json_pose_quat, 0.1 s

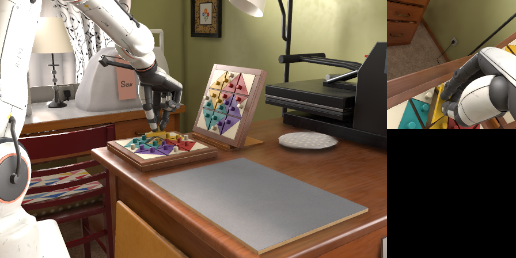R 536 481 77, 2 1 -100, 77 63 3, 1, tips 21 54 176, 33 75 178, 9 79 178, -14 61 79, -31 60 72. Camera 89 -664 371, 44 87 -24, 89 -45 0
{"arm": {"position": [0.536, 0.481, 0.077], "rotation": [0.007, 0.429, 0.903, 0.012], "gripper": 0.001, "thumb": [0.021, 0.054, 0.176], "index": [0.033, 0.075, 0.178], "middle": [0.009, 0.079, 0.178], "ring": [-0.014, 0.061, 0.079], "little": [-0.031, 0.060, 0.072]}}

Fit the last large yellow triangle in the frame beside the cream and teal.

{"arm": {"position": [0.536, 0.481, 0.078], "gripper": 0.000, "thumb": [0.019, 0.062, 0.173], "index": [0.032, 0.072, 0.177], "middle": [0.008, 0.073, 0.175], "ring": [-0.015, 0.062, 0.079]}}
